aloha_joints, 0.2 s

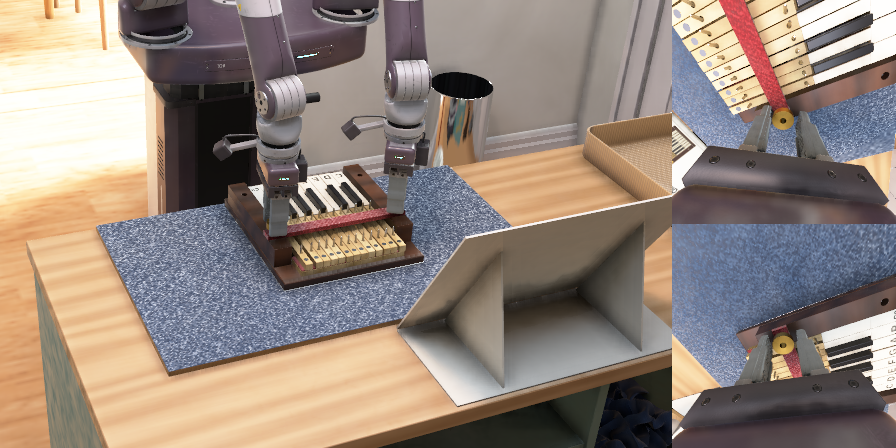R joints -10 35 32 84 0 29 -70, 465 -114 950, -1 0 -100, -98 17 1, 36. L joints -11 32 37 80 -1 30 70, 466 110 949, 0 1 -100, -85 53 0, 36. Torso joints 810. Base. Camera 1899 -732 1919, -76 39 -53, 42 91 6
[-0.199, 0.566, 0.645, 1.405, -0.020, 0.526, 1.226, 0.38, -0.182, 0.604, 0.563, 1.470, 0.001, 0.510, -1.217, 0.39, 0.810, 0.000, 0.000, 0.000]

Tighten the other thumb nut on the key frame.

[-0.199, 0.568, 0.643, 1.400, -0.018, 0.530, 1.707, 0.38, -0.184, 0.597, 0.567, 1.477, -0.005, 0.497, -1.690, 0.39, 0.810, 0.000, 0.000, 0.000]
